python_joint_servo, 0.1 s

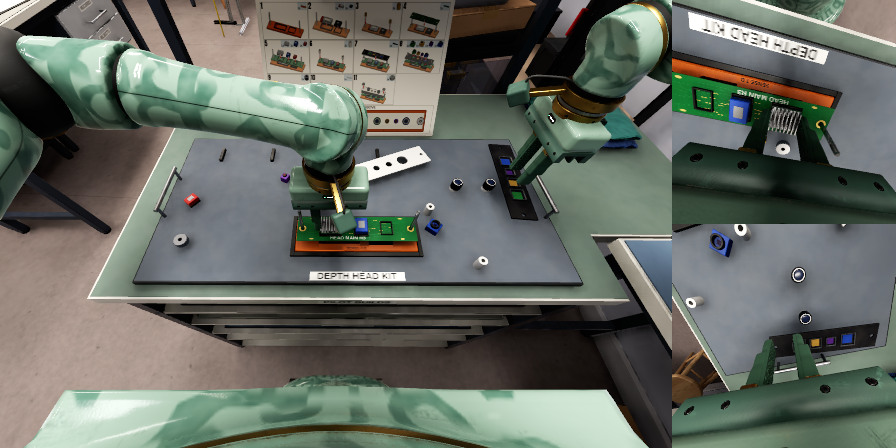R joints 115 62 -106 104 -116 101 -80, 496 -333 112, 0 1 -100, 100 -1 0, 25. L joints 104 15 -101 107 118 -95 121, 419 9 60, 0 0 -100, 0 100 0, 35. Torso joints 254. Base. Head 0 58. Camera 171 0 454, 53 0 -85, 0 -100 0
right.servo_j([2.011, 1.074, -1.858, 1.816, -2.018, 1.767, -1.392])
right.gripper.move(0.025)
left.servo_j([1.819, 0.257, -1.766, 1.868, 2.060, -1.654, 2.108])
left.gripper.move(0.035)
torso.move(0.254)
base.move(0.000, 0.000, 0.000)
head.move(0.000, 1.013)

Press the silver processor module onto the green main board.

right.servo_j([2.010, 1.072, -1.858, 1.812, -2.017, 1.766, -1.394])
left.servo_j([1.805, 0.258, -1.772, 1.865, 2.041, -1.647, 2.103])
left.gripper.move(0.025)
head.move(-0.002, 1.010)
